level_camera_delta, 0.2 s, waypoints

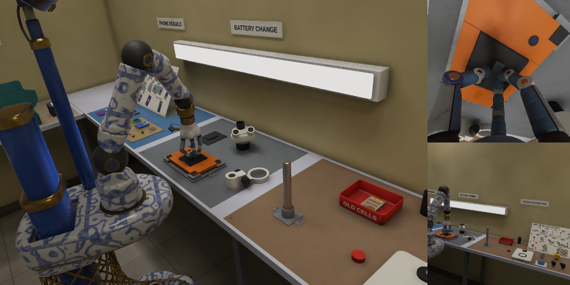R -166 668 1236, 2 100 3, 81 -3 59, 6, tips 0 -23 145, 5 2 146, -5 2 146. Base. Camera 715, -6 45 89, 99 12 0

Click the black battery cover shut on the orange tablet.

R500505500500500500543t500536477i458477449m541477449 B500500500
